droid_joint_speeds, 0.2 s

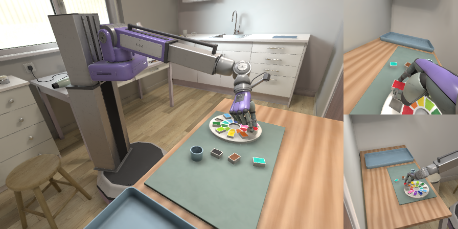R joints 18 79 206 -47 -66 124, 735 -357 868, 42 -24 -88, -46 -89 2, 3, tips 15 29 122, 16 63 122, 7 32 70, -8 28 64, -17 31 56. Torso joints 671. Base. Camera 587 -959 1245, -22 85 -48, 97 22 -6

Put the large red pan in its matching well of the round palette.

[-0.20, -0.05, 0.055, -0.07, -0.42, 0.45, 1.00, 0.000, 0.000, 0.000, 0.000, 0.000, 0.000, 0.000, 0.000, 0.000, 0.000, 0.000, 0.000, 0.000, 0.000, 0.000, 0.000, 0.000, 0.000, 0.00]
